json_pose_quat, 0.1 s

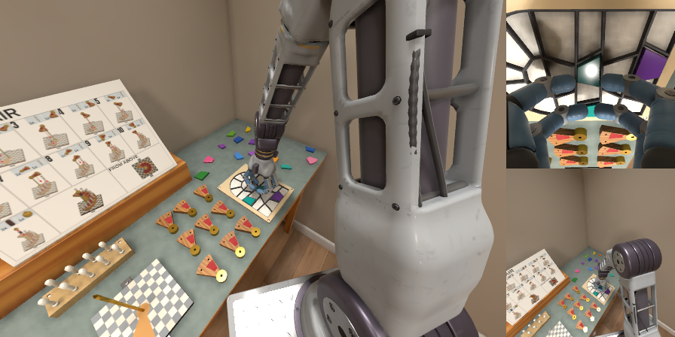R 699 70 827, -11 12 -99, -74 -67 0, 25, tips 19 -23 131, 18 19 132, -18 11 129, -18 -11 129. Base. Head -12 44. Camera 313 173 1322, 70 -15 -70, -21 -98 0
{"arm": {"position": [0.699, 0.070, 0.827], "rotation": [0.031, -0.910, 0.405, 0.075], "gripper": 0.025, "thumb": [0.019, -0.023, 0.131], "index": [0.018, 0.019, 0.132], "middle": [-0.018, 0.011, 0.129], "ring": [-0.018, -0.011, 0.129]}, "base": [0.000, 0.000, 0.000], "head": [-0.209, 0.769]}

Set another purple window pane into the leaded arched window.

{"arm": {"position": [0.721, 0.066, 0.850], "rotation": [0.026, -0.938, 0.337, 0.078], "gripper": 0.040, "thumb": [0.019, -0.031, 0.132], "index": [0.018, 0.029, 0.131], "middle": [-0.018, 0.027, 0.130], "ring": [-0.018, -0.027, 0.130]}, "head": [-0.207, 0.769]}
